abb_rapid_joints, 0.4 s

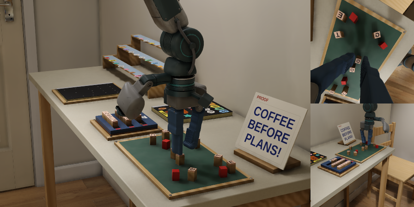R joints 16 52 99 1 29 -96, 572 -153 47, 0 1 -100, -98 19 0, 21. Torso joints 266. Camera -233 -922 502, 66 69 -30, 73 -69 0
MoveAbsJ [15.9,51.6,99.1,0.9,29.3,-96.0], vmax, fine, tool0;
g_MoveTo 20.9;
Set_torso [265.6];

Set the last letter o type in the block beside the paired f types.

MoveAbsJ [15.9,51.9,99.1,0.4,29.0,-95.4], vmax, fine, tool0;
